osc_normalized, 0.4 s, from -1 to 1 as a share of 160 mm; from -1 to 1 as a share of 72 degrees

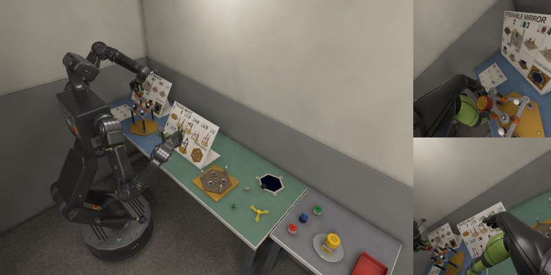R 277 -381 376, 23 92 -31, 97 -25 0, 96, tips 15 -12 123, 21 106 124, 4 106 125, -13 107 122, -28 104 102. L 442 192 296, -1 0 -100, 6 -100 -1, 29, tips 15 -24 124, 24 -68 126, 6 -69 125, -10 -40 63, -21 -39 57. Base. Camera -285 -1211 1141, 55 55 -63, 73 -68 4

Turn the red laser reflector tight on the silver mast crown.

[-0.003, 0.000, 0.000, 0.000, 0.000, 0.000, -1.00, 0.000, 0.000, 0.000, 0.000, 0.000, 0.000, 0.000, 0.000, 0.000, 0.000, 0.000, 0.000, 0.000, 0.000, 0.000, 0.002, 0.009, -0.001, -0.002, -0.001, -0.520, 0.70, 0.000, 0.000, 0.000, 0.000, 0.000, 0.000, 0.000, 0.000, 0.000, 0.001, 0.001, -0.018, -0.003, -0.001, -0.013, 0.000, 0.000, 0.000]
